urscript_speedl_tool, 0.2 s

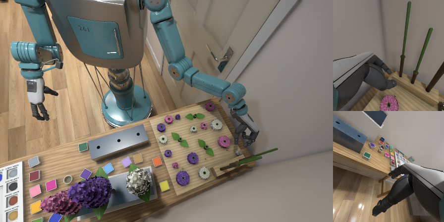R -431 651 324, 0 100 0, -6 0 -100, 96, tips 15 -12 123, 21 106 124, 4 106 125. L 384 646 182, -13 79 -60, -97 2 24, 12, tips 15 -28 125, 15 -66 126, 6 -44 74. Base. Camera 761, 9 89 44, 100 -10 0

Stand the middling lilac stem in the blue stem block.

speedl(in_tool([0.000, 0.000, 0.000, 0.00, 0.00, 0.00]), a=5) # right
rq_move(0) # right
set_thumb([0.000, 0.000, 0.000]) # right
set_index([0.000, 0.000, 0.000]) # right
set_middle([0.000, 0.000, 0.000]) # right
speedl(in_tool([-0.025, -0.101, 0.002, 0.10, 0.13, -0.27]), a=5) # left
rq_move(223) # left
set_thumb([0.000, 0.000, 0.000]) # left
set_index([0.000, 0.000, 0.000]) # left
set_middle([0.000, 0.000, 0.000]) # left
set_base([0.000, 0.000, 0.00])
